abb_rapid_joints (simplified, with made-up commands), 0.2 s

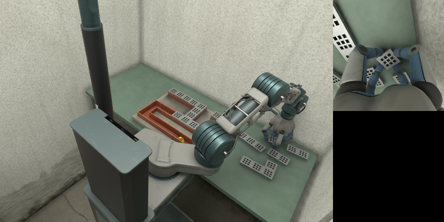R joints 56 -40 50 75 1 55 50, 613 -272 23, 0 -1 -100, 40 -92 1, 43, tips 0 -32 157, 31 0 157, 0 31 157, -31 0 157. Torso joints 566. Base. Camera -361 -329 857, 59 47 -66, 66 -75 6
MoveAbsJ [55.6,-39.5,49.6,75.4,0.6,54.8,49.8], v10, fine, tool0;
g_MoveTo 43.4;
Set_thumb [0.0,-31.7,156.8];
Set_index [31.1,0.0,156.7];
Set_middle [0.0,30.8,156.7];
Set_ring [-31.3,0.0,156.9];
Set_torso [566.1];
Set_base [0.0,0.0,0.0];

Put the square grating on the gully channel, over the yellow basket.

MoveAbsJ [58.9,-44.6,44.1,78.6,0.5,57.2,48.5], v200, fine, tool0;
g_MoveTo 28.5;
Set_thumb [0.0,-23.1,154.2];
Set_index [16.7,0.0,151.3];
Set_middle [0.0,16.3,151.4];
Set_ring [-16.8,0.0,151.4];
Set_torso [565.2];
